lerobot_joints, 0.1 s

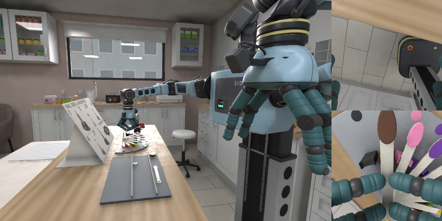R joints 74 89 -82 95 89 -83 -127, 408 -507 69, 0 0 -100, -68 74 0, 2, tips 19 -9 108, 19 10 110, -19 10 110, -19 -9 108. L joints -11 113 26 113 117 -93 121, 392 349 256, 0 0 -100, 0 -100 0, 112, tips 19 66 131, 19 -66 131, -19 -66 131, -19 66 131. Torso joints 695. Base. Camera 640 509 336, -42 -90 -13, -91 42 1
{"right_j1.pos": 74.4, "right_j2.pos": 88.9, "right_j3.pos": -81.6, "right_j4.pos": 94.8, "right_j5.pos": 89.1, "right_j6.pos": -82.8, "right_j7.pos": -126.6, "right_grip.pos": 2, "right_thumb_x.pos": 18.6, "right_thumb_y.pos": -8.6, "right_thumb_z.pos": 108.4, "right_index_x.pos": 18.6, "right_index_y.pos": 9.7, "right_index_z.pos": 109.7, "right_middle_x.pos": -18.6, "right_middle_y.pos": 9.7, "right_middle_z.pos": 109.6, "right_ring_x.pos": -18.6, "right_ring_y.pos": -8.6, "right_ring_z.pos": 108.4, "left_j1.pos": -10.6, "left_j2.pos": 113.3, "left_j3.pos": 25.8, "left_j4.pos": 112.6, "left_j5.pos": 116.6, "left_j6.pos": -93.4, "left_j7.pos": 120.9, "left_grip.pos": 100, "left_thumb_x.pos": 18.6, "left_thumb_y.pos": 66.1, "left_thumb_z.pos": 131.0, "left_index_x.pos": 18.6, "left_index_y.pos": -66.1, "left_index_z.pos": 131.0, "left_middle_x.pos": -18.6, "left_middle_y.pos": -66.1, "left_middle_z.pos": 131.0, "left_ring_x.pos": -18.6, "left_ring_y.pos": 66.1, "left_ring_z.pos": 131.0, "t1.pos": 695.3, "forward.pos": 0.0, "left.pos": 0.0, "turn_left.pos": 0.0}

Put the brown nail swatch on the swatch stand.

{"right_j1.pos": 74.2, "right_j2.pos": 88.0, "right_j3.pos": -81.6, "right_j4.pos": 94.3, "right_j5.pos": 88.9, "right_j6.pos": -82.4, "right_j7.pos": -126.1, "right_grip.pos": 0, "right_thumb_x.pos": 18.6, "right_thumb_y.pos": -6.4, "right_thumb_z.pos": 107.3, "right_index_x.pos": 18.6, "right_index_y.pos": 4.7, "right_index_z.pos": 105.7, "right_middle_x.pos": -18.6, "right_middle_y.pos": 5.8, "right_middle_z.pos": 106.1, "right_ring_x.pos": -18.6, "right_ring_y.pos": -4.1, "right_ring_z.pos": 104.9, "left_j1.pos": -10.6, "left_j2.pos": 113.3, "left_j3.pos": 25.8, "left_j4.pos": 112.6, "left_j5.pos": 116.6, "left_j6.pos": -93.5, "left_j7.pos": 121.0, "left_grip.pos": 100, "left_thumb_x.pos": 18.6, "left_thumb_y.pos": 66.1, "left_thumb_z.pos": 131.0, "left_index_x.pos": 18.6, "left_index_y.pos": -66.2, "left_index_z.pos": 131.0, "left_middle_x.pos": -18.6, "left_middle_y.pos": -66.2, "left_middle_z.pos": 131.0, "left_ring_x.pos": -18.6, "left_ring_y.pos": 66.1, "left_ring_z.pos": 131.0, "t1.pos": 695.3, "forward.pos": -0.1, "left.pos": -0.2, "turn_left.pos": 0.0}
